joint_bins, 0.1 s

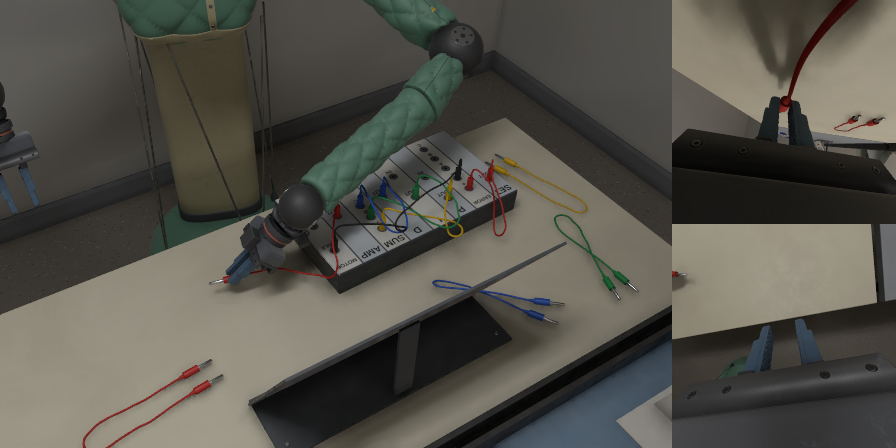R joints 32 63 -33 125 61 -82 26, 685 -355 1033, 39 14 -91, 35 -94 0, 29. L joints 64 38 -89 95 98 -39 136, 776 9 847, 6 -70 -71, 100 8 0, 13. Torso joints 771. Camera 1775 8 1938, -70 15 -70, 21 98 0

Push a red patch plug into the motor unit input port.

128 128 128 128 128 128 128 68 138 127 125 131 125 111 131 1 128
